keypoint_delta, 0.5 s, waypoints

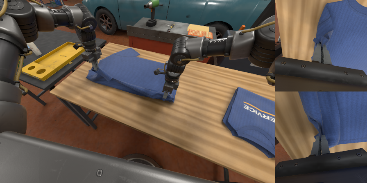R 164 499 363, -5 99 -12, 38 13 92, 4. L -269 435 542, -4 100 -8, 38 9 92, 4. Base. Head 12 52. Camera 560, 0 78 62, 100 0 0

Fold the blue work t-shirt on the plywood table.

R500500501502501503499500495 L501499502497500496500501504 E499500
